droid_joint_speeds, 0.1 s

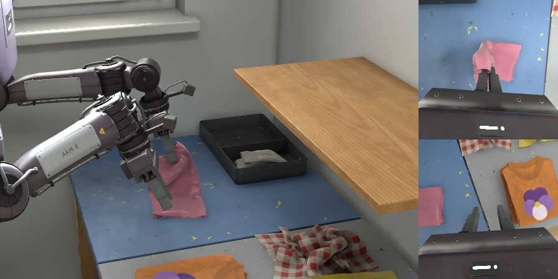R joints 7 30 -41 115 -41 -88 91, 421 -123 130, 43 -18 -88, -11 -98 15, 36. L joints -7 -2 -12 107 3 -85 8, 460 119 108, 25 -11 -96, -2 -99 11, 3. Torso joints 844. Base. Camera 299 -1371 845, 15 90 -42, 99 -16 1

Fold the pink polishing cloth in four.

[0.00, 0.00, 0.01, -0.01, 0.00, 0.00, -0.01, 0.67, 0.12, 0.05, -0.21, -0.19, 0.09, 0.04, 0.14, 1.00, -0.001, 0.000, 0.000, 0.00]
